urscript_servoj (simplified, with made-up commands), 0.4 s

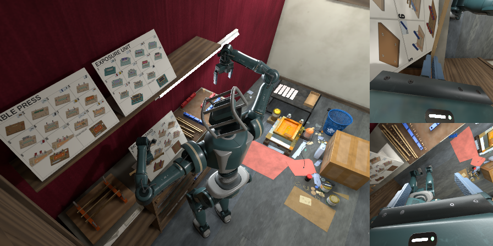R joints 163 36 -130 85 -38 108 -143, 372 -238 498, 0 0 -100, 0 -100 0, 110. L joints 88 104 -78 132 -83 96 -55, 264 409 188, 0 0 -100, -99 -12 0, 5. Torso joints 427. Base. Camera -540 621 1430, 57 -35 -74, -54 -84 -1
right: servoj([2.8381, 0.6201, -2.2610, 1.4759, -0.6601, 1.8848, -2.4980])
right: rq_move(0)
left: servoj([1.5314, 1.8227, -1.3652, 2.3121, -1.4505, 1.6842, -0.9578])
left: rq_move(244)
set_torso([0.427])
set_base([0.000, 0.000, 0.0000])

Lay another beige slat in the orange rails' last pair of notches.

left: servoj([1.5380, 2.0188, -1.4537, 2.0536, -1.5185, 1.6440, -1.3458])
left: rq_move(254)
set_base([0.000, 0.000, -0.0001])
